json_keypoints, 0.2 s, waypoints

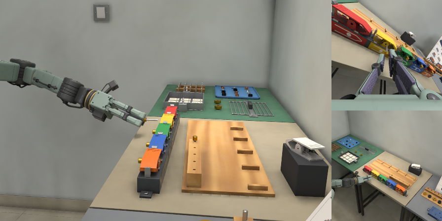R 763 -120 51, 80 -53 -29, -30 -76 58, 11. Base. Camera 584 -1163 350, 24 94 -25, 97 -24 1
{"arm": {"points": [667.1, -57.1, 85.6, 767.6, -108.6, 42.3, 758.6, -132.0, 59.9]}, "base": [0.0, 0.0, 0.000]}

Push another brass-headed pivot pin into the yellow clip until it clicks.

{"arm": {"points": [672.8, -58.7, 81.5, 772.0, -114.0, 41.4, 766.1, -129.3, 52.9]}}
